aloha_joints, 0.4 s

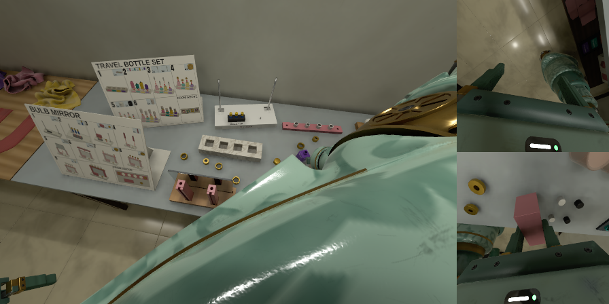R joints 33 90 -107 135 59 -55 94, 29 -344 77, -31 12 -94, -34 -94 -1, 36. L joints -38 81 18 131 96 -91 66, 270 398 187, 1 -1 -100, 0 -100 1, 110. Torso joints 439. Base. Head -35 60. Camera 90 -38 659, 41 -29 -87, -57 -82 0
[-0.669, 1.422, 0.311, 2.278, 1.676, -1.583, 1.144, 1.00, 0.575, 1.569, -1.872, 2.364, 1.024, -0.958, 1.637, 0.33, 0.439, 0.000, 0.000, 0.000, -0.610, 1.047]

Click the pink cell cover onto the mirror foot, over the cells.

[-0.669, 1.421, 0.312, 2.278, 1.677, -1.583, 1.144, 1.00, 0.712, 1.571, -1.684, 2.337, 1.363, -1.049, 1.820, 0.24, 0.439, 0.000, 0.000, 0.000, -0.610, 1.046]
